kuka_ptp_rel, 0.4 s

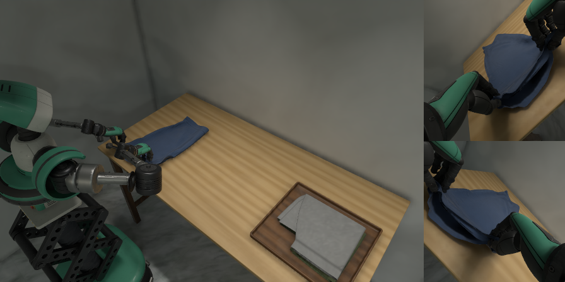R joints 93 55 -110 133 23 -62 85, 440 -90 839, 14 4 -99, 96 25 14, 0, tips 16 37 125, 21 52 126, 2 49 125, -12 47 122, -28 49 109. L joints 45 53 -61 133 20 -72 59, 436 94 838, 12 -3 -99, -96 24 -13, 0, tips 15 -35 125, 21 -51 126, 2 -50 125, -12 -47 122, -28 -49 109. Torso joints 226. Base. Camera -117 -1111 1930, 54 51 -67, 65 -75 -5

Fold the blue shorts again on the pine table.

R: PTP_REL {A1 6.19, A2 -0.88, A3 1.87, A4 -3.41, A5 11.10, A6 1.47, A7 -5.50}
L: PTP_REL {A1 5.70, A2 -3.04, A3 3.26, A4 -3.74, A5 8.23, A6 -3.61, A7 -4.35}
L: GRIP(0.4)
